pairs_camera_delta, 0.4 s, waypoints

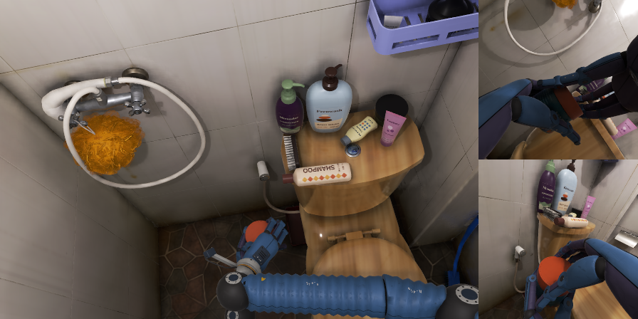R 49 214 1188, -3 -6 100, 75 -66 -1, 87, tips 11 -8 143, 24 93 143, 6 95 143, -10 92 138. L 92 219 1206, 73 -68 -5, 60 67 -43, 71, tips 15 1 145, 22 -89 142, 6 -82 142, -11 -84 138. Camera 1859, -14 -43 -89

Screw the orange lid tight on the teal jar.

R: position x=+1 y=-2 z=+2 rotation rx=+1.1 ry=+4.5 rz=+8.2 grip=-17 thumb thumb_x=+9 thumb_y=+34 thumb_z=+5 index index_x=-2 index_y=-22 index_z=-2 middle middle_x=-1 middle_y=-14 middle_z=-2 ring ring_x=+0 ring_y=-6 ring_z=-1 | L: position x=-1 y=+0 z=-1 rotation rx=-0.2 ry=-0.8 rz=-0.9 grip=-15 thumb thumb_x=+0 thumb_y=-24 thumb_z=+2 index index_x=-1 index_y=+21 index_z=-2 middle middle_x=+0 middle_y=+11 middle_z=-3 ring ring_x=+0 ring_y=+6 ring_z=-1
